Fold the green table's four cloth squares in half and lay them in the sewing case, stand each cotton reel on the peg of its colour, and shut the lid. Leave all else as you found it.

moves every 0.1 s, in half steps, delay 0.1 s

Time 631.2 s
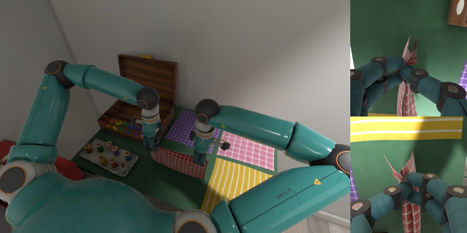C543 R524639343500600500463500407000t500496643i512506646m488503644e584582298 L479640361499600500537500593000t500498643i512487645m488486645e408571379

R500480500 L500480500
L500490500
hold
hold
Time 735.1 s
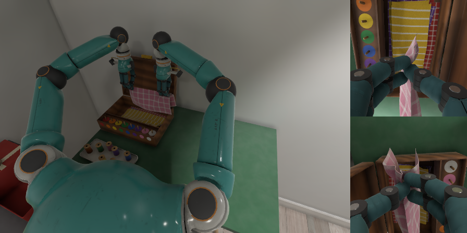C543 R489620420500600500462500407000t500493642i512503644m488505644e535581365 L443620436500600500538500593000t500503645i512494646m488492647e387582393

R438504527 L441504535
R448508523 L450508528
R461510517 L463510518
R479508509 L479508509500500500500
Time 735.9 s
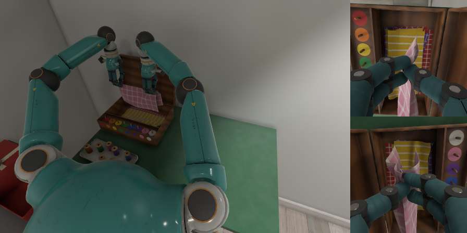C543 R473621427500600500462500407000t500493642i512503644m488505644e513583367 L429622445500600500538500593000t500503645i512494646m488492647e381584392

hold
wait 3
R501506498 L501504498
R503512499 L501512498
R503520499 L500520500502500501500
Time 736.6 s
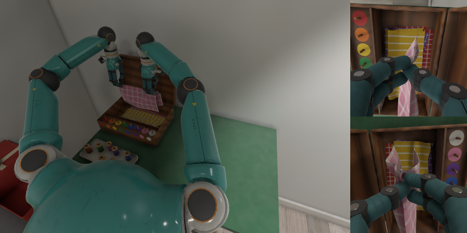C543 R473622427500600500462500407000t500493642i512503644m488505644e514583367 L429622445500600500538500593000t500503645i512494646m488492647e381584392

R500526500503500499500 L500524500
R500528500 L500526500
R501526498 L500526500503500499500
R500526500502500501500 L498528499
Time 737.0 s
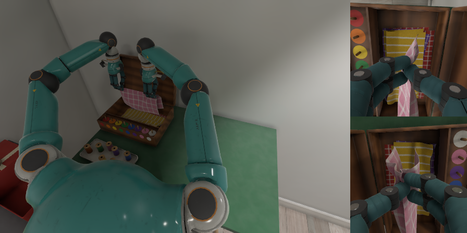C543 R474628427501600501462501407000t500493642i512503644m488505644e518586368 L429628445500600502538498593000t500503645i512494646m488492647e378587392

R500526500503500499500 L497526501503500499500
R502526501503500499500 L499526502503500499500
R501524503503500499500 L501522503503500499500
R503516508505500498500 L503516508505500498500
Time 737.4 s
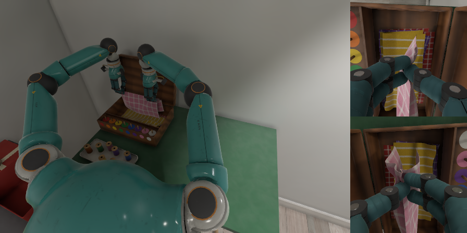C543 R474633427501600503462503407000t500493642i512503644m488505644e520588369 L429633445501600503538497593000t500503645i512494646m488492647e377588392

R504508512508500497500 L504508512508500497500
R507506516510500495500 L505506515510500495500
R507506516510500495500 L505506515510500495500
R505506515510500497500 L505506515510500495500
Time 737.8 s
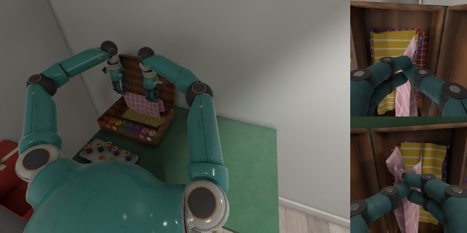C543 R475635430504600509463510408000t500493642i512503644m488505644e521588369 L430635448503600509538490592000t500503645i512494646m488492647e375590391

R506506513510500497500 L507504516510500495500
R508506514510500497500 L507504516510500497500t500474483
R508504514510500495500 L506506513508500497500
R505506515510500495500 L506508513509500495500
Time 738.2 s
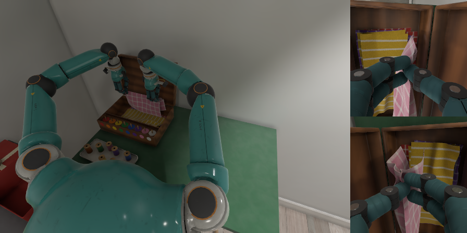C543 R476637433506598516463517409000t500493642i512503644m488505644e522588369 L431636451506598516537483591000t500503645i512494646m488492647e374591391

R505506515510500497500 L505508515510500495500
R506508513508500497500 L505506515510500497500
R506508513509500495500 L505506515510500497500
R505508515510500495500e500496500 L506508513510500495500
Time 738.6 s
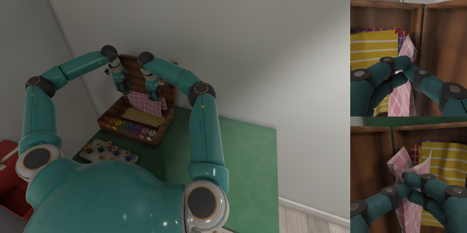C543 R478638436510597524464526410000t500493642i512503644m488505644e523589369 L433638455509597524537475589000t500503645i512494646m488492647e373592391

R505506515510500497500e503494499 L505508515510500495500
R506506513510500497500 L505508515510500495500
R506508513510500497500 L506508513508500497500
R505508510508500497500 L505506510508500497500
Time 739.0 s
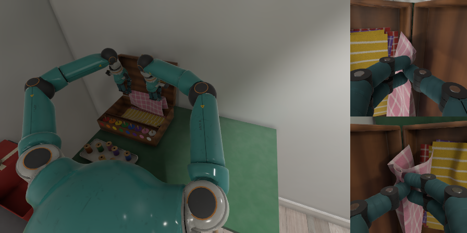C543 R479639439512595530465532412000t500493642i512503645m488505644e524588369 L434640457512595530536468588000t500503645i512494646m488492647e372593391

R503504508505500498500 L503504508
L500502504503500499500
R501500503
hold
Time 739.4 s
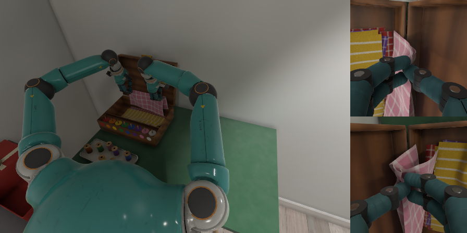C543 R479640441513594533465535413000t500493642i512503645m488505644e524588369 L435640459513593533535465587000t500503645i512494646m488492647e371594391

hold
hold
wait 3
R501504498503502499500 L500504500
R499508497 L499508497502500501500
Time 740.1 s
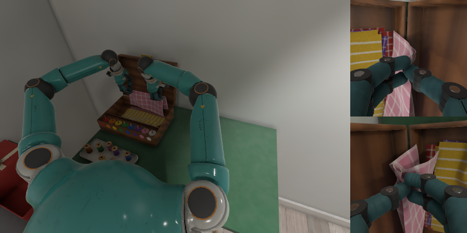C543 R479640441513594533465535413000t500493642i512503645m488505644e524588369 L435640459513593533535465587000t500503645i512494646m488492647e371594391

R500514496 L499514497503498499500
R498518495503500499500 L498518495503498499500
R498518493 L497518492503500499500e488498493
R497516490503500499500 L497516490
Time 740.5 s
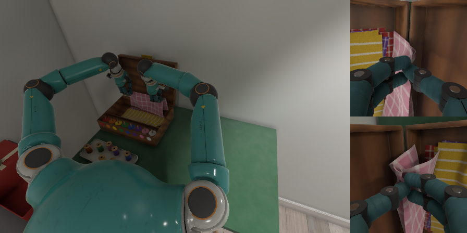C543 R479643440514593534465537414000t500493642i512503645m488505644e525589369 L434643458513593534535463586000t500503645i512494646m488492647e370595390

R496514488 L495512490503500499500
R494512487503500499500 L494514487503500499500
R495512485 L492512486503500499500
R493514484 L493512484
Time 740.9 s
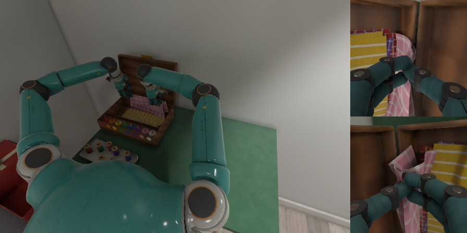C543 R478646438515592536465539415000t500493642i512503645m488505644e526590369 L433646456514592536535461585000t500503645i512494646m488492647e367595389

R495514485503500499500i500483491 L495512485503500499500
R495512485 L494514487
R495512485 L494514487
R495512485 L492512486
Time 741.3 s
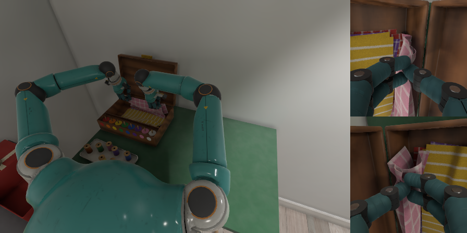C543 R477649435515591538465541415000t500493642i512503645m488505644e528590369 L432649453515591538534460585000t500503645i512494646m488492647e364595387

R494512487 L493512484
R494512487 L495512485
R495514485497500501500 L494512487497500501500
R495512485 L492512486
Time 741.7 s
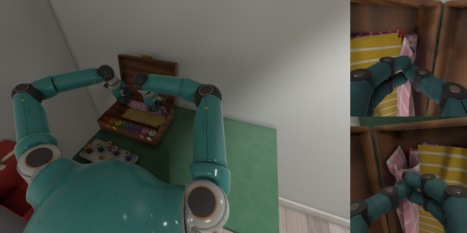C543 R475652431515591537465540415000t500493642i512503645m488505644e529591369 L431652449515592537534460585000t500503645i512494646m488492647e361596385

R495512485497500501500 L492512486497500501500
R495512485 L494512487
R495512485497502501500 L495512485497500501500
R495512485 L495512485497500501500
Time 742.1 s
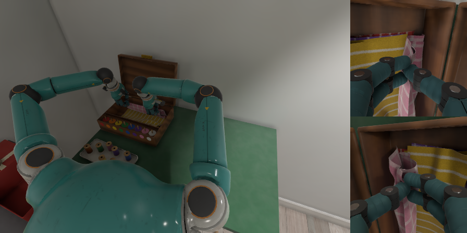C543 R474655428514592536465539415000t500493642i512503645m488505644e529592369 L430655446514592536535461586000t500503645i512494646m488492647e359597384

R493510484496500500500 L492512486495500502500
R495510485493498502500 L492510486492500503500
R495510485490500503500 L493510484492500503500
R495510485490500505500 L495510485490500503500
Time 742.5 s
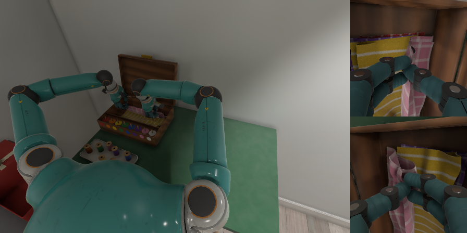C543 R473657425514593533465536414000t500493642i512503645m488505644e529593369 L428657443513594533535465587000t500503645i512494646m488492647e359597384

R493510484490500505500 L493510484490500503500
R495510485492500503500 L494508487492500503500
R495506490493500502500 L496508488494500504500
R497504492495500502500 L497506492495500502500
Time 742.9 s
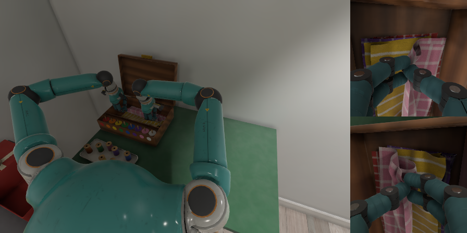C543 R471659422511596526464529411000t500493642i512503645m488505644e529594370 L427659440511596527536471589000t500503645i512494646m488492647e358597384

L498502495
hold
L500500500
hold
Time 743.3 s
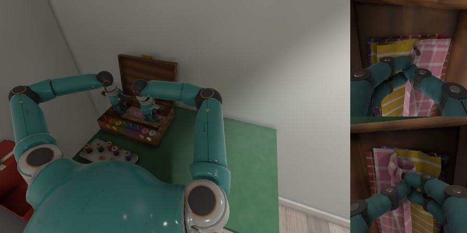C543 R471659421510596524464526411000t500493642i512503645m488505644e529595370 L427660439510596524536474589000t500503645i512494646m488492647e359597384

hold
hold
hold
R503500499
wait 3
R499500497 L497498497
R496498494497500501500 L496496494497500501500
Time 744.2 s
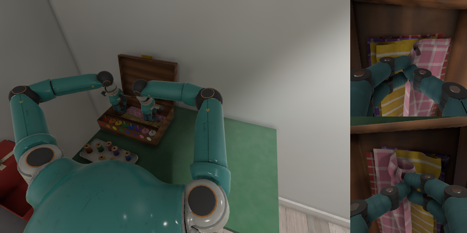C543 R471659420510596524464526411000t500493642i512503645m488505644e530595370 L427660439510596524536474589000t500503645i512494646m488492647e358597384

R497496492 L497496492
R498496493497502501500 L496496494497500501500
hold
R498498499498500499500 L498498499
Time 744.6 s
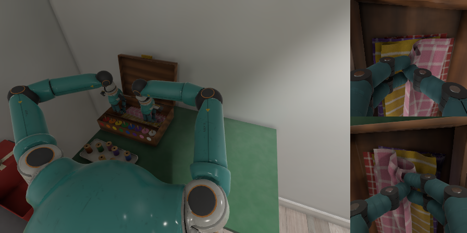C543 R471659419509597523463525410000t500493642i512503645m488505644e530595370 L426659437509597523537475590000t500503645i512494646m488492647e358597384

hold
R500500500
hold
Ri500484491
Rt500511494i500491495m500492496 Lt500484489i500512493m500514493
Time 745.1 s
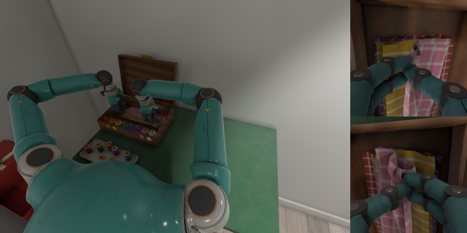C543 R470659419510597522463524410000t500493642i512503645m488505644e529595370 L426659437509597523536476590000t500503645i512494646m488492647e358597384

Rt500497500i500506500m500505501 L500500500t500503497i500498498m500500498
R501498498t500487503i500516502m500514503 Lt500516500i500487500m500489500
Rt500485504i500518502m500516503 Lt500519501i500485501m500487501
Rt500487503m500512502 L501498498t500516502i500486502m500488501
R498498499501500503500t500495501i500506501m500505501 Lt500507501i500494501m500495501
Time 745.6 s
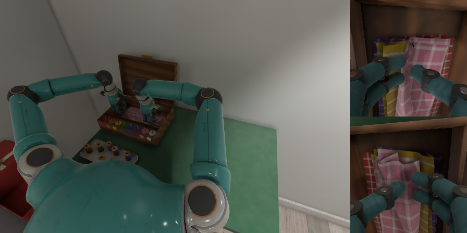C543 R470659419510597522463524410014t500484645i512515646m488515646e529594370 L426659437509597523536476590013t500515645i512485646m488485646e358597384

Ri500501500m500501500 Lt500501500m500499500
R500498500500500500500 L500498500
R499496497 L499494497498500499500i500501500
R498490495498500499500 L498488495497500501500
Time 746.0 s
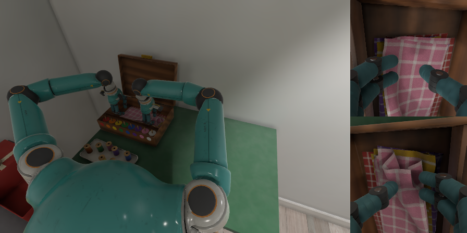C543 R470658419509597522463524410024t500479646i512520647m488520647e530594370 L426658437509597523537476590025t500522645i512479647m488480647e358597383

R495480490497500501500 L495480490497500501500
R496470488497500503500 L496472488496500500500
R497466490495500502500 L497466492495500502500
R500464496493500502500 L499464497494500504500
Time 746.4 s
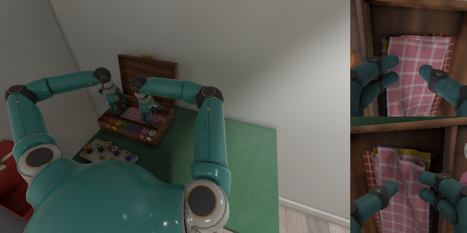C543 R470654417508597521463522410024t500479646i512520647m488520647e530592369 L425654435509598520536478590024t500521645i512480647m488480647e357595383

R498464499493500502500 L501464498492500503500e510480502
R500464500495500502500 L501464498493500502500
R499464497495500502500 L499464497495500502500
R501462498493500502500 L499464497495500502500
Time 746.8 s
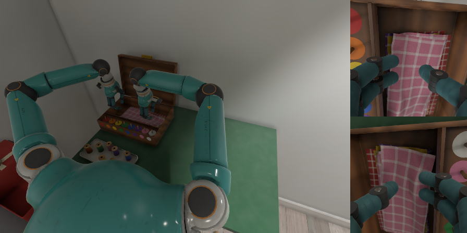C543 R469646416506598516462518409024t500479646i512520647m488520647e529589368 L425646434507599516537483591024t500521645i512480647m488480647e360592383

R498464499492500503500 L501464498492500503500
R498466499494500504500 L500466500492500503500
R501472498495500502500 L500472500
R501480498 L498480499497500501500
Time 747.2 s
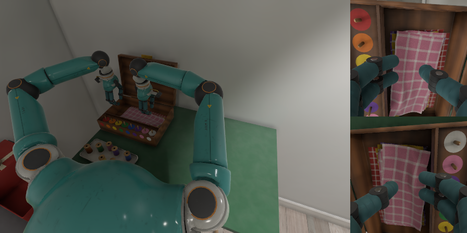C543 R469639416504599512462512408024t500479646i512520647m488520647e528586368 L425639434505599511537488592024t500521645i512480647m488480647e362590384

R498490499 L498488499
R500496500
hold
hold
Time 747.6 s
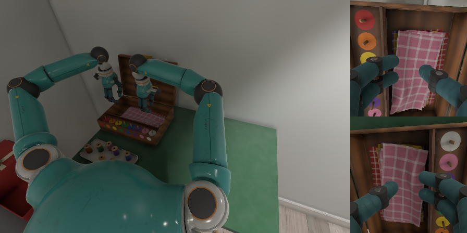C543 R469636415504599510462511408024t500479646i512520647m488520647e528585367 L424636434504599510537490592024t500521645i512480647m488480647e363589384

B499500500
B490500500
L501500498 B476501500
B462502500
B457503500
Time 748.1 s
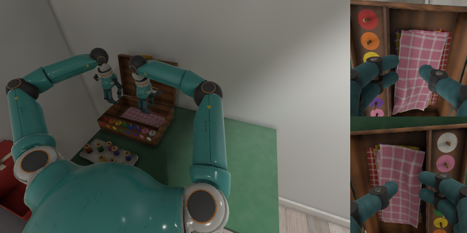C543 R468636412504599510462510408024t500479646i512520646m488520647e527585363 L424636430504600509537490592024t500521645i512480647m488480647e362589380

B463503500
B478502500
hold
hold
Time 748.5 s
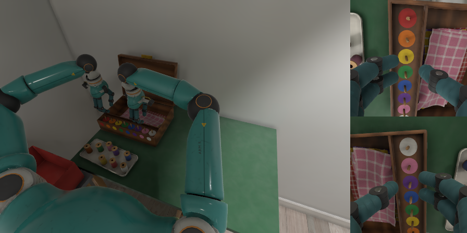C543 R463635395504599511462511408024t500479646i512520646m488520647e522585348 L418635414504599510537489592024t500521645i512480647m488480647e357589365

hold
hold
hold
hold
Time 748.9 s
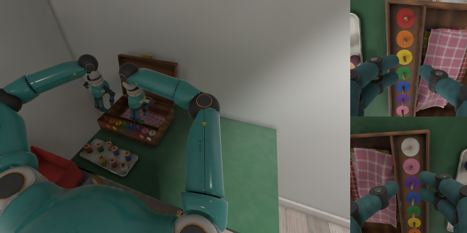C543 R463636397504599510462511408024t500479646i512520646m488520647e522585349 L419636415504599510537490592024t500521645i512480647m488480647e357589366

hold
R513498490 L505502487t500504500i500495500m500496500
R526496478497500501500 L512502468497500501500t500508500i500492500m500492500
R544496466 L519504452t500507500
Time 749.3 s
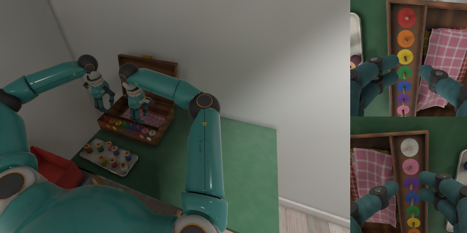C543 R464636396504599510462511408024t500479646i512520646m488520647e523585349 L419636414504599509537490592025t500522645i512480647m488480647e357589366

R554496457497500501500 L525506441497500501500
R559494452496500500500 L528506434497500503500
R559494452496500500500 L529506432495500502500
R559494452495500502500 L526508433
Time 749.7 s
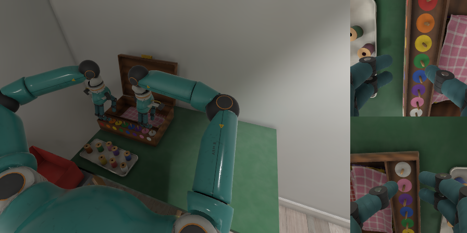C543 R475634387503600508462509408024t500479646i512520646m488520647e537584345 L424637402503600508537492592039t500529645i512473647m488473647e356588365

R559494454495500502500 L526508435496500500500
R559494454496500500500 L528506434495500502500
R559494452496500500500 L528508434495500502500e515490506
R559494452496500500500 L527508436e514486503
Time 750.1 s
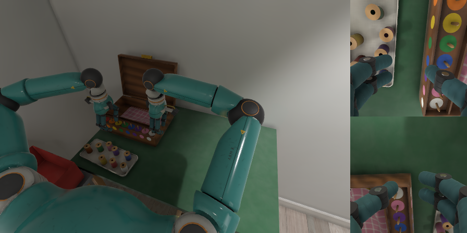C543 R489633375502600505462506408024t500479646i512520646m488520647e555584336 L431639385501600504537496593039t500529645i512472647m488472647e358587366

R558494452496500500500 L527506436496500500500
R557494454496500500500 L526506433495500502500
R559494454495498502500 L526508433495500502500
R559494454495498502500e551496447 L527516437
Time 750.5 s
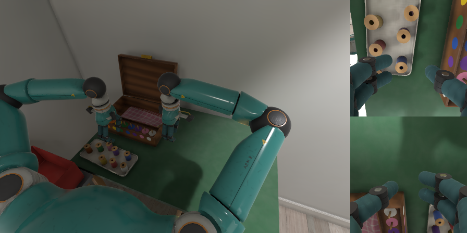C543 R500632366501600503462503408024t500479646i512520646m488520647e564584329 L435640373500600502537498593039t500529645i512472647m488472647e361585367

R558494452496500500500 L525524441
R554496450 L524536445
R552500449 L522542449
R542500458498500499500 L518534460
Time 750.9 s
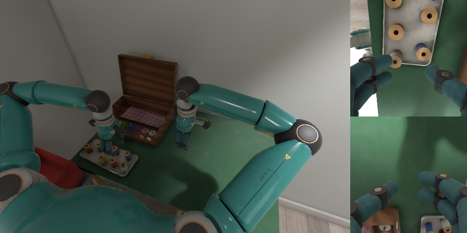C543 R512631355500600501462501407024t500479646i512520646m488520647e575584317 L441645359500600501537499593039t500529645i512472647m488472647e368585370

R529500469 L512524470
R513500484 L506514485498500499500
hold
hold
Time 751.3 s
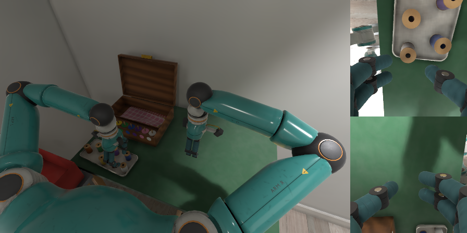C543 R519631348500600500462500407024t500479646i512520646m488520647e580585309 L444651352500600500537500593039t500529645i512472647m488472647e373586373

hold
hold
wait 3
R499498502
hold
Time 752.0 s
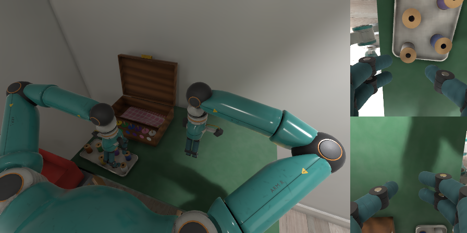C543 R518631348500600500462500407024t500479646i512520646m488520647e580585309 L444651353500600500537500593039t500529645i512472647m488472647e372586373

R500500500
hold
L500504500
L500510500
L500516500
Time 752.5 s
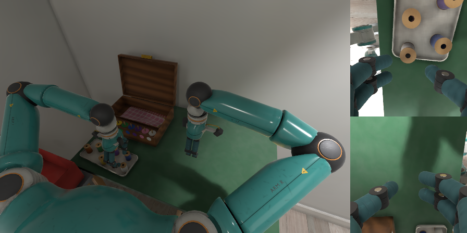C543 R518631348500600500462500407024t500479646i512520646m488520647e580585309 L444652353500600500537500593039t500529645i512472647m488472647e372587373

L500524500
L500528500
L500530500
L502530501e502510505
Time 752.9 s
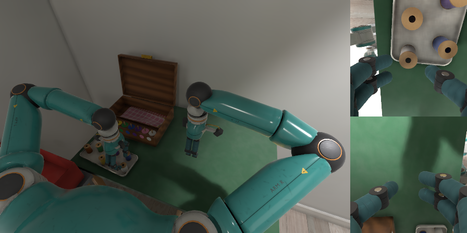C543 R518631348500600500462500407024t500479646i512520646m488520647e580585309 L444656353500600500537500593039t500529645i512472647m488472647e373589374

L502530501e505506504
L502528501e504514506
L500530500e504516506
L500526500e502514505
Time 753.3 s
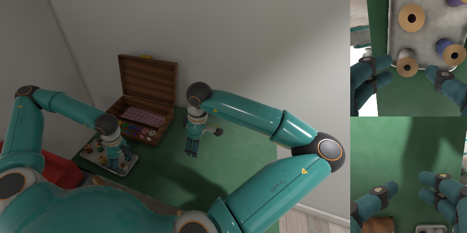C543 R518631348500600500462500407024t500479646i512520646m488520647e580585309 L444663353500600500538500593039t500529645i512472647m488472647e374592375

L500520500
L500512500
hold
hold
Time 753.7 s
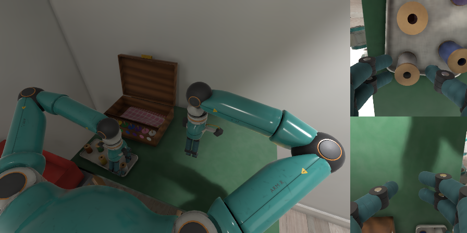C543 R518631348500600500462500407024t500479646i512520646m488520647e580585309 L444667353500600500537500593039t500529645i512472647m488472647e375594376

hold
Lt500495500i500505500m500505500
hold
Lt500495500i500505500m500505500
Lt500495500i500505500m500505500
Lt500495500i500505500m500505500
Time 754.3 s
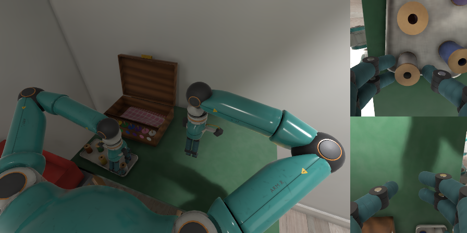C543 R518631348500600500462500407024t500479646i512520646m488520647e580585309 L444667353500600500537500593031t500524645i512477647m488477647e375594376

Lt500495500i500505500m500505500
Lt500495500i500505500m500505500
Lt500500501i500501500m500505500
Lt500499500i500501500m500501500
